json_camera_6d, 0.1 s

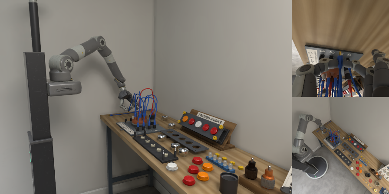R -142 110 1964, 31 94 -11, 78 -19 59, 8, tips 0 -17 156, 30 101 174, 0 14 159, -30 103 173. Base. Camera 558, 1 -98 -18
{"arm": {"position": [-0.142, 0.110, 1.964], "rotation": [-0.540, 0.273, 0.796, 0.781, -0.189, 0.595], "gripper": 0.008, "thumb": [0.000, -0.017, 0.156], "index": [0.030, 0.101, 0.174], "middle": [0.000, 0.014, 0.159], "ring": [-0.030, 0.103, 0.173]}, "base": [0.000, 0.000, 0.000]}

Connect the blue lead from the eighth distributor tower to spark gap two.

{"arm": {"position": [-0.143, 0.109, 1.925], "rotation": [-0.637, 0.421, 0.646, 0.628, -0.204, 0.751], "gripper": 0.000, "thumb": [0.000, -0.001, 0.146], "index": [0.030, 0.099, 0.174], "middle": [0.000, -0.014, 0.139], "ring": [-0.030, 0.108, 0.170]}, "base": [0.000, 0.000, 0.000]}
